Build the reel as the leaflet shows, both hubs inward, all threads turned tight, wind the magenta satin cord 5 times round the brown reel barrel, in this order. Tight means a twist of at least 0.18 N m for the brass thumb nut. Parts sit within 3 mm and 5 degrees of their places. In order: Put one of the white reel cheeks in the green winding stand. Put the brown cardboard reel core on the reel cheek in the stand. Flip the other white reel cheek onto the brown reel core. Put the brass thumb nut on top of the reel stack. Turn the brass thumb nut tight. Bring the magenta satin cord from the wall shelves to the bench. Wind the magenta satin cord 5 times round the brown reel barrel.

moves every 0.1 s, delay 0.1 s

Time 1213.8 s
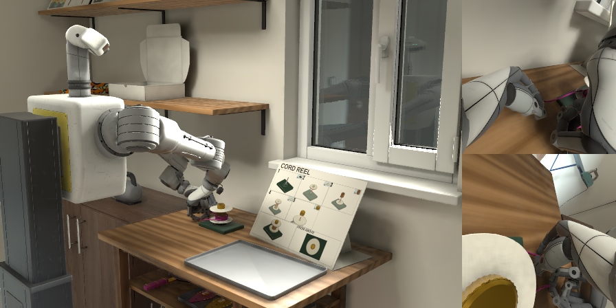C511 R468665766515594530401515499000t518542622i519560624m507547580r489543571e480580674 L477663779534570437412500452000t519456623i520444624m507451568r489453560e391565767

Rt501504500i501495500 Lt502485493
Rt501504500i501495499 Lt502485493
Rt501505500i501494499 Lt502485493
Rt501506500i501494498 Lt502485493
Rt501505498 Lt502485493
Rt502511495i502489494m500500497r500500497 Lt502485493
Rt502516492i503484490 Lt502485493
Rt502517492m500500496r500500497 Lt502485493
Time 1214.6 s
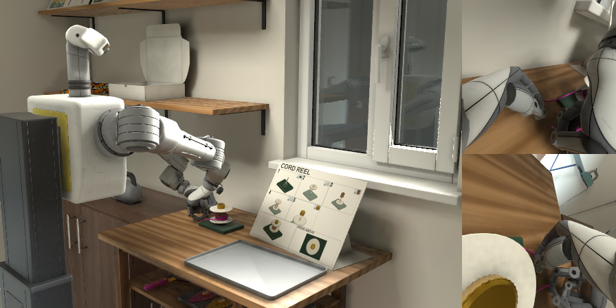C511 R468665766515594530401515499000t519545624i520557625m507547579r489543570e480580674 L477663779534570437412500452000t519456623i520444624m507451568r489453560e391565767

Rt502517492i503484490m500500497r500500497 Lt502485493
Rt502517491m500500497r500500497 Lt502485493
Rt502517491m500500497r500500497 Lt502485493
Rt502517491m500500497r500501497 Lt502485493
Rt502517492m500500497r500501497 Lt502485493
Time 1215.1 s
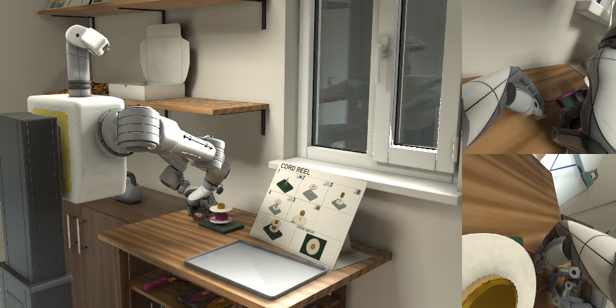C511 R468665766515594530401515499000t519545624i519556625m507547573r489544565e480580674 L477663779534570437412500452000t519456623i520444624m507451568r489453560e391565767

R500493497501501500500t502517492m500500497r500501497 Lt502485493
R501486498501503500500t502517492m500500497 Lt502485493
R503481498500504500500t502517491m500501497r500501498 Lt502485493
R504481498500504500500t502517491e508488500 Lt502485493
R506483500500505500500t502517492m500501499r500502499 Lt502485493
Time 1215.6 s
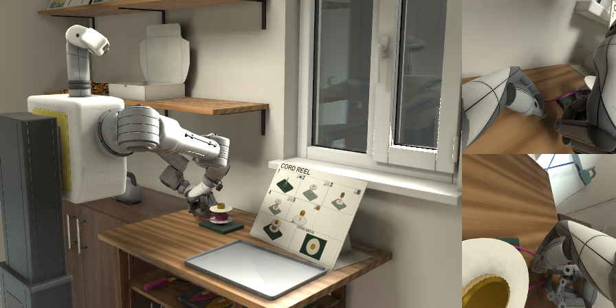C511 R469661767516594529401516503000t519545624i519556625m507547569r489545561e485578672 L477663779534570437412500452000t519456623i520444624m507451568r489453560e391565767

R508484502500506500500t502517492 Lt502485493
R513486504500508500500t502517492 Lt502485493
R518488506500510499500t502517491 Lt502485493
R520490506500512499500t502517491 Lt502485493
R519493504500512500500t502517491 Lt502485493
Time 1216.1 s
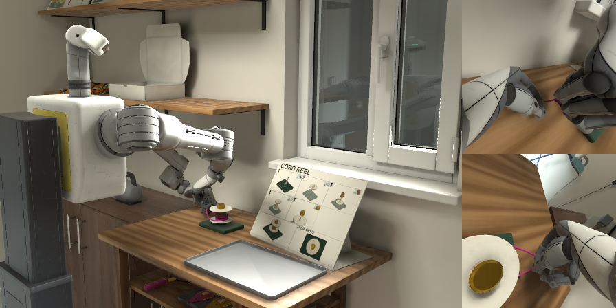C511 R475654769520594527403516516000t519545624i519556625m507548568r489547560e488572672 L477663779534570437412500452000t519456623i520444624m507451568r489453560e391565767

R518495502500514501500t502517492 Lt502485493
R516497501499516502500t502517492 Lt502485493
R516498499499517502500t502517491e499497503 Lt502485493
R516499498499518502500t502517491 Lt502485493
R516499498499518503500t502517491 Lt502485493
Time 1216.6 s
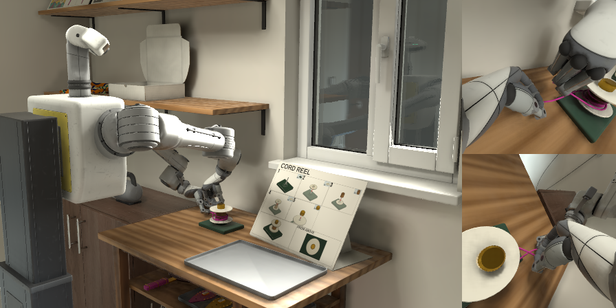C511 R486652772524595517412514545000t519545624i519556625m507548568r489547560e490570672 L477663779534570437412500452000t519456623i520444624m507451568r489453560e391565767

R516500497499518503500t502517491 Lt502485493
R515500496499518503500t502517491 Lt502485493
R514499496499518504500t502517492 Lt502485493
R513500494500517505500t502517492 Lt502485493
R512501493500517505500t502517492 Lt502485493
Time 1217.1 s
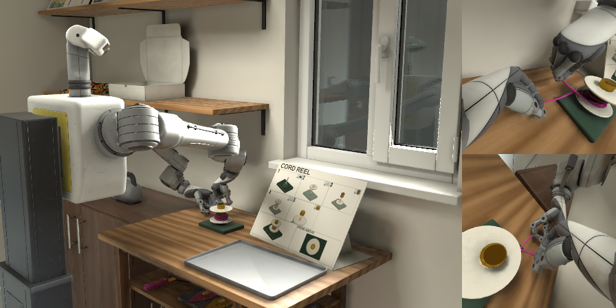C511 R495653771521597506431511572000t519545624i519556625m507548568r489547560e494569669 L477663779534570437412500452000t519456623i520444624m507451568r489453560e391565767

R512501492500517505500t502517491e507498496 Lt502485493
R511501492500517505500t502517491e506496497 Lt502485493
R511501492500517505500t502517491 Lt502485493
R510501492500516505500t502517492 Lt502485493
R508500493500513504500t502517492 Lt502485493
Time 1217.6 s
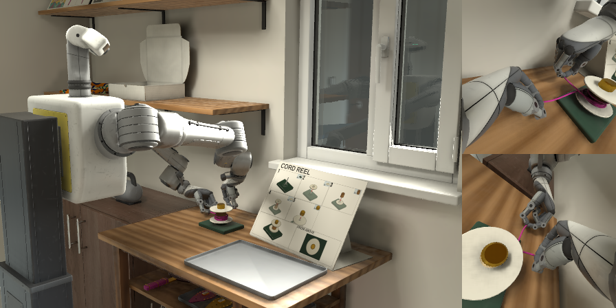C511 R501654768514599500454506589000t519545624i519556625m507548568r489547560e498567666 L477663779534570437412500452000t519456623i520444624m507451568r489453560e391565767

R506499495501509503500t502517492 Lt502485493
R502499496501505501500t502517491 Lt502485493
R500499496500502500500t502517491 Lt502485493
Rt502517491 Lt502485493
Rt502517492 Lt502485493
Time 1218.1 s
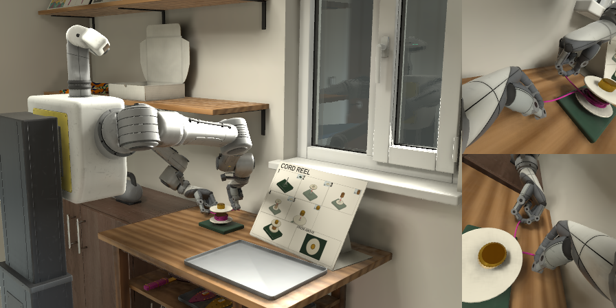C511 R503655767509600499468504595000t519545624i519556625m507548568r489547560e501565665 L477663779534570437412500452000t519456623i520444624m507451568r489453560e391565767

Rt502517492 Lt502485493
Rt502517492 Lt502485493
R499499498t502517491 Lt502485493
Rt502517491 Lt502485493
Rt502517491 Lt502485493
Rt502517492 Lt502485493
Rt502517492 Lt502485493
Rt502517492 Lt502485493
R499499498t502517491 L499498498t502485493
R499501497500500501500t502517491 L496498495502497501500t502485493
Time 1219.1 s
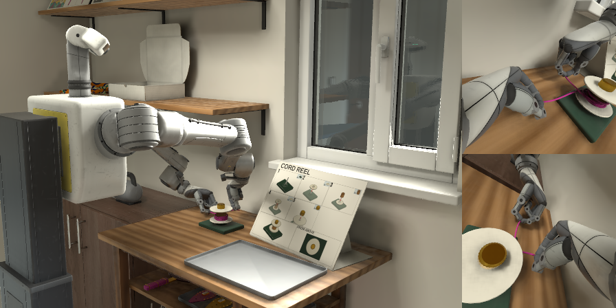C511 R503655767509600499468504595000t519545624i519556625m507548568r489547560e500565665 L477663779534570437412500452000t519456623i520444624m507451568r489453560e391565767

R499502497499500502500t502517491 L493497492504492503500t502485493
R499502497498500501500t502517492 L490495490506488505500t502485493
R499502497498500501500t502517492 L487494488507486506500t502485493
R499503496499500502500t502517492 L485495485508485507500t502485493
R500503496499500502500t502517491 L485496484508485507500t502485493
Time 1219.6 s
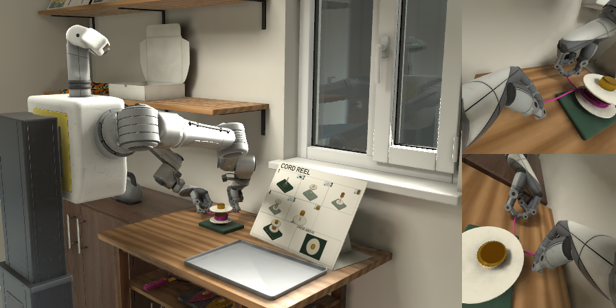C511 R503658766505600496468506594000t519545624i519556625m507548568r489547560e498569666 L472662775540579454425499434000t519455623i520444624m507451568r489453560e377557772

R500503497499500502500t502517491 L486497482507485507500t502485493
R499503497498500502500t502517491 L487497482506485507500t502485493
R499503496498500502500t502517492 L489497482505484507500t502485493
R500503496499500502500t502517492 L491497480504483507500t502485493
R500502496499500501500t502517492 L493498478504482507500t502485493
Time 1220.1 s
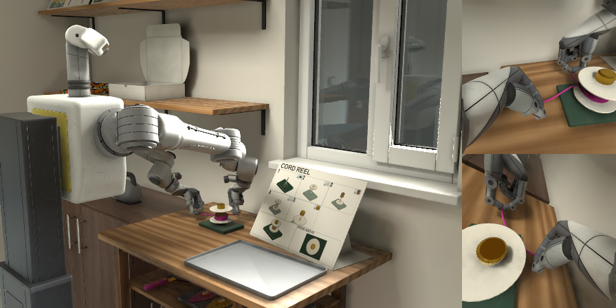C511 R503660766501600493467507594000t519545624i519556625m507548568r489547560e493574668 L465660767539588475448499414000t519455623i520444624m507451568r489453560e359570772

R499502495t502517491 L493498478504482507500t502485493
R498501496t502517491 L493499478504483507500t502485493
R498501496500501500500t502517491 L494499478504483507500t502485493
R498501496t502517492 L497500478503483506500t502485493
R499501496t502517492 L499502477502483505500t502485493
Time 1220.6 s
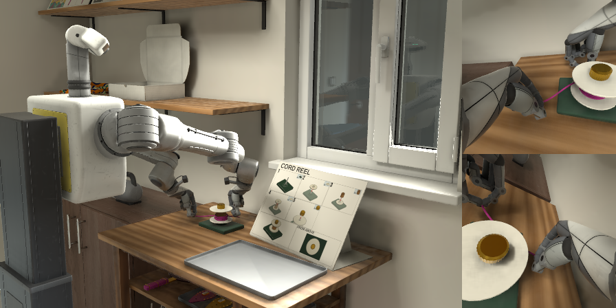C511 R503662765501600491468508594000t519545624i519556625m507548568r489547560e492575668 L462660758535593491476500403000t519455623i520444624m507451568r489453560e364576770

R498500496t502517492 L501502476501483505500t502485493
R498500495t502517491 L502502477501484504500t502485493
R498501495t502517491 L503503479501485503500t502485493
R498501495t502517491 L504505482500487502500t502485493
R497501496t502517492 L506505484500488501500t502485493e528507489
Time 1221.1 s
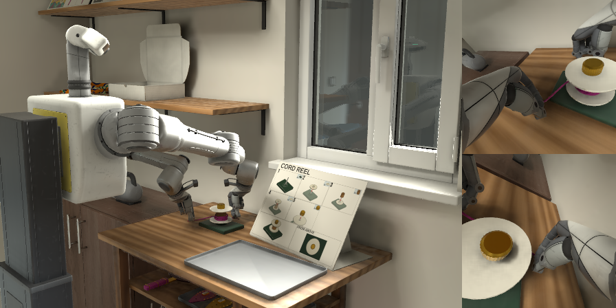C511 R503664765501600491468508594000t519545624i519556625m507548568r489547560e493576668 L462661747530595501505500400000t519455623i520444624m507451568r489453560e378585765

R498501496t502517492 L506505486501489501500t502485493e529501491
R498501495t502517491 L505504489501491501500t502485493e525500491
R499500495t502517491 L504503491500493500500t502485493e518500493
Rt502517491 L502501495t502485493
Rt502517492 Lt502485493
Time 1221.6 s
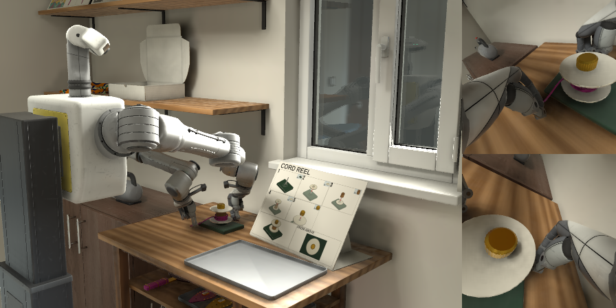C511 R503665764501600491468508594000t519545624i519556625m507548568r489547560e493576667 L465664742529595506522500402000t519455623i520444624m507451568r489453560e390587761

Rt502517492 L500499499t502485493
Rt502517491 Lt502485493
Rt502517491 Lt502485493
Rt502517491 Lt502485493
Rt502517492 L501499499t502485493
R498498497t502517492 Lt502485493
Rt502517491 Lt502485493
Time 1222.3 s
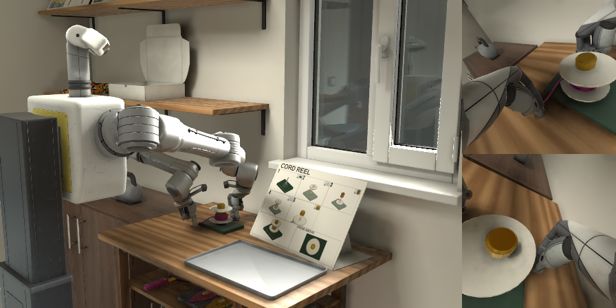C511 R503665764501600491468508594000t519545624i519556625m507548568r489547560e493576667 L465664742529596506522500402000t519455623i520444624m507451568r489453560e390587761

Rt502517491 Lt502485493
Rt502517491 Lt502485493
Rt502517492 Lt502485493
Rt502517492 Lt502485493
Rt502517491 Lt502485493
Rt502517491 Lt501488494i502511493m500500501r500501501
Rt502517491 Lt500498497i501501497m499501505r500502505
Rt502517492 Lt499508499i499491499m499502510r500504508
Rt502517492 Lt499510500i499489500m500501506r500503508
Rt502517491 Lt498509501i498490501r500501506
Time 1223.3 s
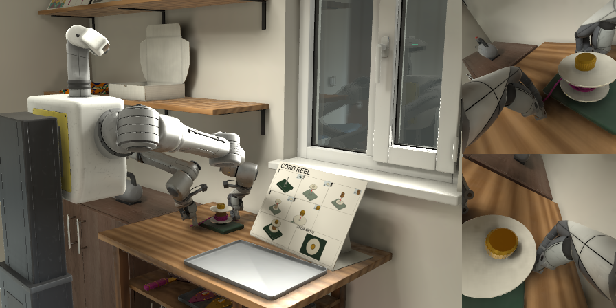C511 R503665764501600491468508594000t519545624i519556625m507548568r489547560e493576667 L465664742529596506522500402000t518457622i520442623m507453574r489456565e390587761

Rt502517491 Li499496500m500500502
Rt502517491 Lt500501500
Rt502517492 Lm500500502
Rt502517492 Lm500500502
Rt502517491
Rt502517491
Rt502517491 Lm500499501
